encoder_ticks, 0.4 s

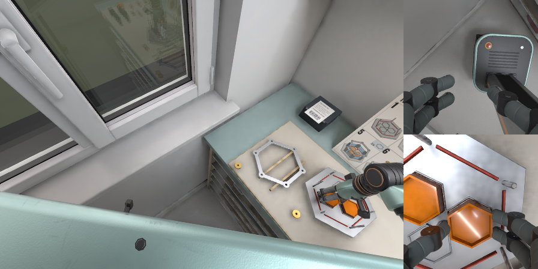R joints -17 47 107 45 -84 -87, 346 -425 49, 1 1 -100, -15 99 1, 46, tips 0 -32 145, 12 31 147, -12 31 147. L joints -55 1 136 1 -81 91, 131 240 32, 0 0 -100, 0 -100 0, 38, tips 0 28 146, 12 -27 147, -12 -27 147. Torso joints 855. Base. Camera 118 9 751, 51 8 -86, 15 -99 0
1855,2579,3260,2557,1090,1060,46,0,-32,145,12,31,147,-12,31,147,1420,2061,3595,2054,1130,3082,38,0,28,146,12,-27,147,-12,-27,147,855,0,0,2048

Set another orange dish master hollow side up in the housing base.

1857,2570,3253,2550,1091,1053,31,0,-16,141,12,19,143,-12,19,144,1420,2060,3595,2054,1129,3082,38,0,28,146,12,-27,147,-12,-27,147,855,0,0,2048
